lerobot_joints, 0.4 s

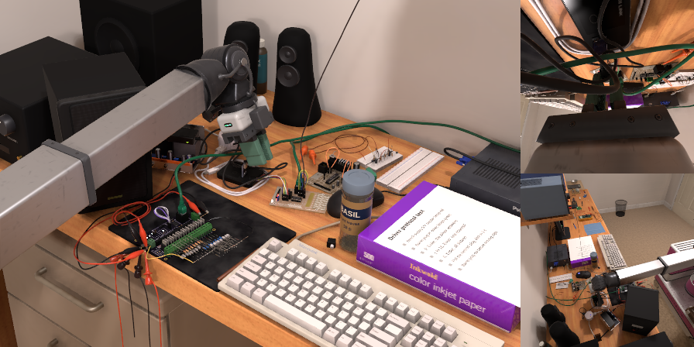R joints 86 93 275 269 -24 -93 88, -51 -1087 817, -41 -4 -91, 9 -100 0, 11. Camera -924 -2 1661, 53 -66 -53, -78 -63 1
{"j1.pos": 85.5, "j2.pos": 93.5, "j3.pos": 274.7, "j4.pos": 269.0, "j5.pos": -24.4, "j6.pos": -92.7, "j7.pos": 88.1, "grip.pos": 11}

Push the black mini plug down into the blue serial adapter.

{"j1.pos": 85.4, "j2.pos": 93.4, "j3.pos": 274.0, "j4.pos": 268.3, "j5.pos": -23.9, "j6.pos": -91.8, "j7.pos": 86.8, "grip.pos": 10}
